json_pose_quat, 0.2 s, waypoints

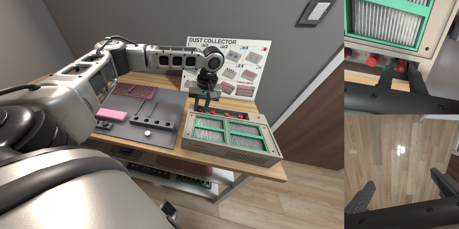R 398 -479 1091, 0 0 -100, 77 64 0, 110. L 476 182 889, 0 0 -100, -39 92 0, 27. Base. Head 37 44. Camera 105 50 1224, 57 44 -69, 61 -79 0
{"right": {"position": [0.398, -0.479, 1.091], "rotation": [0.001, -0.423, -0.906, -0.002], "gripper": 0.110}, "left": {"position": [0.476, 0.182, 0.889], "rotation": [0.001, -0.200, 0.980, 0.001], "gripper": 0.027}, "base": [0.000, 0.000, 0.000], "head": [0.653, 0.766]}

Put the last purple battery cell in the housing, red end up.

{"left": {"position": [0.476, 0.182, 0.891], "gripper": 0.032}}
